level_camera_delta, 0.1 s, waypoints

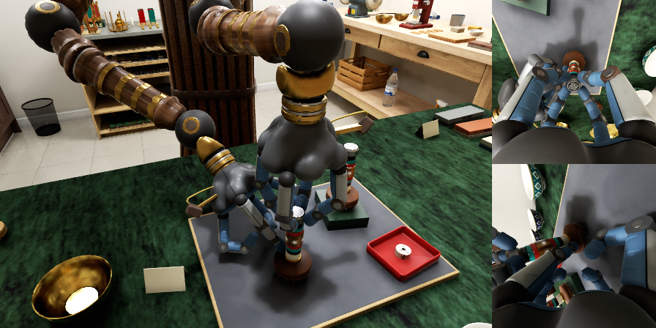R 50 464 422, 58 61 -54, 13 59 80, 15, tips 0 -1 179, 35 0 132, 0 34 132, -34 0 132. L 73 364 397, 0 100 0, 90 0 -43, 27, tips 0 23 177, 24 1 177, 0 -24 178, -23 1 177. Base. Camera 527, -2 55 83, 100 3 0

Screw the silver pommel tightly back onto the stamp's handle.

R500503500500501500499t500501499i500500500m500500500r500500500 L500501500500551500502t500501500i501499500m500499500r499500500 B500499500
